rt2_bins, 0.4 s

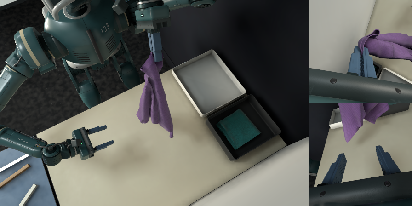R 435 -116 935, 1 93 -37, 100 -1 0, 60. L 435 118 1308, 67 -22 -71, -74 -8 -67, 3. Base. Camera 747 -44 1807, -36 17 -92, 47 88 -2

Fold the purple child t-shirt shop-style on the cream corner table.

0 128 128 128 128 128 128 117 128 128 128 128 128 128 254 128 128 128
